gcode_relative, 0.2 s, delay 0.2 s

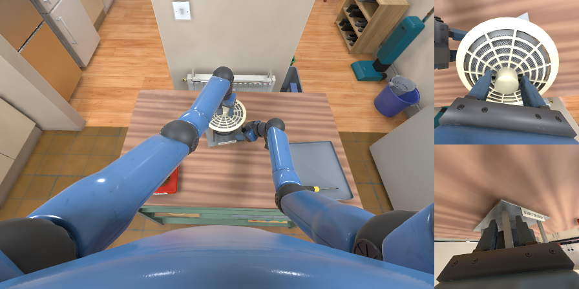R 620 -130 45, 37 51 -78, -81 59 1, 40. L 678 -45 155, 12 -5 -99, 39 92 0, 62. Base. Head -1 61. Camera 96 -2 873, 49 -1 -87, -2 -100 0

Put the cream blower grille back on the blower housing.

T1 G91 G1 X-8.8 Y-11.8 Z17.7 A0.0 B0.0 C0.0 S59.7
T2 G91 G1 X-0.8 Y1.2 Z24.3 A0.0 B0.0 C0.0 S93.8
